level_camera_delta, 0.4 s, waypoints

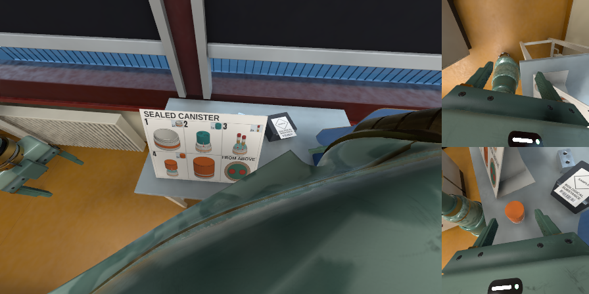R 324 477 207, -71 67 20, 27 0 96, 78. L -438 395 127, 0 100 0, 42 0 91, 89. Base. Camera 1477, 0 87 49, 100 0 0

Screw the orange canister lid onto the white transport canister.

R501500500500500500500 L501500500500500500500 B477469474
